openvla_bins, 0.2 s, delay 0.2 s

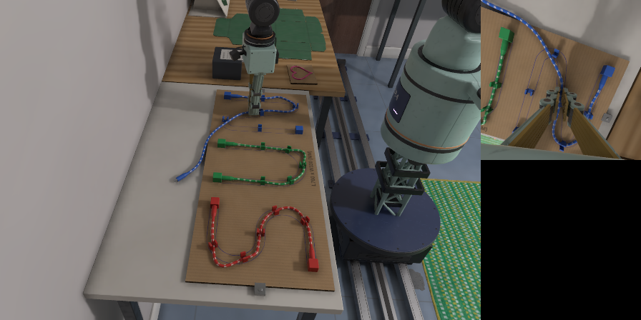R 44 -176 1229, -4 72 69, -15 -69 71, 6. Camera 757, 4 -72 -70

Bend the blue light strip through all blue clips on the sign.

130 129 128 129 124 125 0
